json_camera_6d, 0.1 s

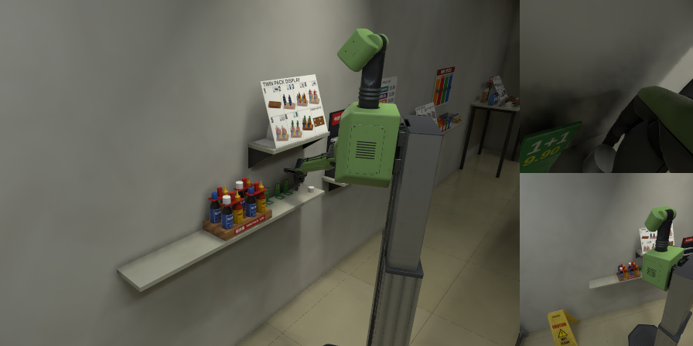R 206 73 2116, -4 84 54, 14 -53 84, 18, tips 15 23 124, 15 67 125, 6 44 72, -10 40 64. Base. Camera 844, 2 -93 -36
{"arm": {"position": [0.206, 0.073, 2.116], "rotation": [-0.989, -0.112, 0.100, 0.144, -0.527, 0.838], "gripper": 0.018, "thumb": [0.015, 0.023, 0.124], "index": [0.015, 0.067, 0.125], "middle": [0.006, 0.044, 0.072], "ring": [-0.010, 0.040, 0.064]}, "base": [0.000, 0.000, 0.000]}

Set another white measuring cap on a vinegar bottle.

{"arm": {"position": [0.206, 0.073, 2.116], "rotation": [-0.989, -0.112, 0.101, 0.145, -0.529, 0.836], "gripper": 0.003, "thumb": [0.016, 0.036, 0.121], "index": [0.017, 0.054, 0.122], "middle": [0.006, 0.044, 0.069], "ring": [-0.010, 0.040, 0.061]}, "base": [0.000, 0.000, 0.000]}
